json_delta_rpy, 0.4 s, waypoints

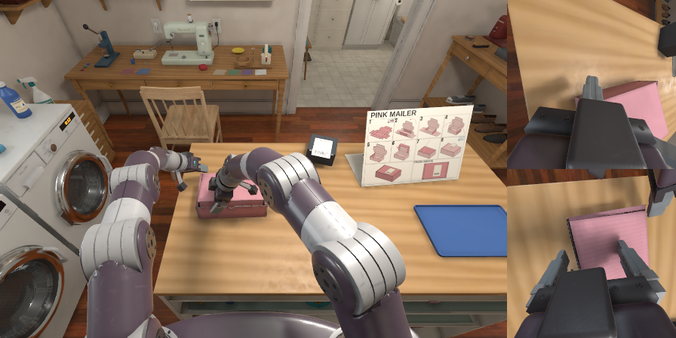R 538 131 955, 21 38 -90, 97 1 23, 94. L 695 196 929, 47 -50 -73, -26 -87 43, 0. Base. Head 0 47. Camera 23 2 1653, 68 0 -73, 0 -100 0

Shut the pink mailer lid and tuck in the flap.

{"right": {"position": {"x": -2.0, "y": 0.0, "z": -16.0}, "rotation": {"roll": -0.1, "pitch": -0.1, "yaw": 0.0}}, "left": {"position": {"x": 0.5, "y": 0.1, "z": -1.0}, "rotation": {"roll": 0.1, "pitch": -0.1, "yaw": 0.3}}, "base": {"forward": 0.0, "left": 1.0, "turn_left": 0.0}, "head": {"pan": 0.1, "tilt": 0.0}}
